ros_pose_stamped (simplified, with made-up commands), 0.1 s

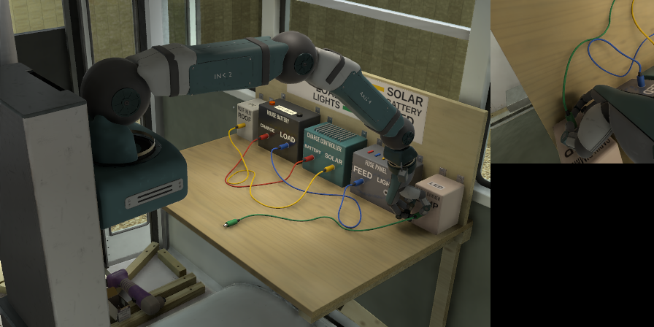R 744 -186 42, 43 -62 -66, -7 71 -71, 3, tips 18 33 107, 19 57 108, 7 46 62. Base. Camera -416 -890 806, 58 68 -44, 76 -65 1
pose: {position: {x: 0.7438, y: -0.1860, z: 0.0422}, orientation: {x: -0.116, y: 0.903, z: -0.366, w: 0.194}}
gripper: {position: 0.0030}
thumb: {thumb_x: 0.0178, thumb_y: 0.0334, thumb_z: 0.1066}
index: {index_x: 0.0194, index_y: 0.0571, index_z: 0.1076}
middle: {middle_x: 0.0067, middle_y: 0.0458, middle_z: 0.0617}
base: {forward: 0.0000, left: 0.0000, turn_left: 0.000}

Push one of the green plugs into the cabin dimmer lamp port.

pose: {position: {x: 0.7466, y: -0.1863, z: 0.0431}, orientation: {x: -0.117, y: 0.903, z: -0.367, w: 0.193}}
gripper: {position: 0.0005}
thumb: {thumb_x: 0.0168, thumb_y: 0.0404, thumb_z: 0.1036}
index: {index_x: 0.0203, index_y: 0.0481, index_z: 0.1025}
middle: {middle_x: 0.0067, middle_y: 0.0448, middle_z: 0.0627}
base: {forward: 0.0001, left: 0.0000, turn_left: 0.000}
